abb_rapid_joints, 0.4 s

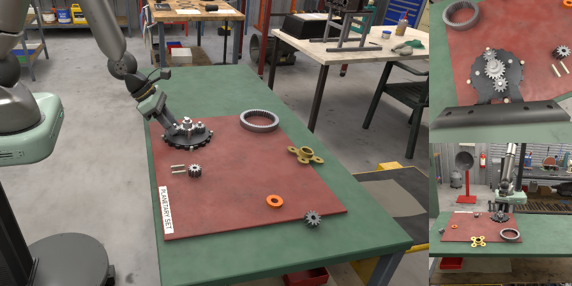R joints -1 22 -13 139 -5 -16 12, 490 -99 49, 56 -16 -81, -27 -96 0, 32. Torso joints 536. Camera 401 -926 525, 21 82 -54, 97 -23 4
MoveAbsJ [-1.0,21.9,-13.2,138.8,-5.4,-15.8,11.7], vmax, fine, tool0;
g_MoveTo 32.3;
Set_torso [536.3];

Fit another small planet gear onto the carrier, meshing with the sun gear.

g_MoveTo 45.3;
